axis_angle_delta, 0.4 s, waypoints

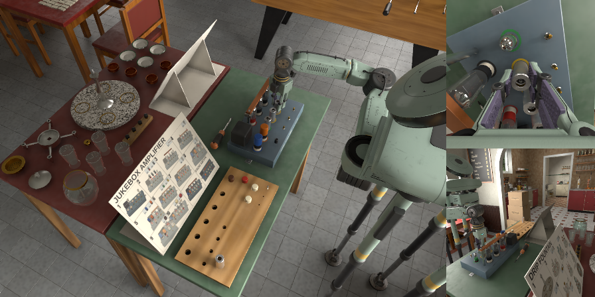R 614 -285 83, 0 0 -100, -94 34 0, 26. Base. Camera 303 780 1189, 29 -53 -79, -89 -46 -2

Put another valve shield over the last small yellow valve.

position: 0.1 0.1 -0.1; rotation: 0.44 0.12 0.89 0.4; gripper: 3.9
base: -0.1 0.0 0.0
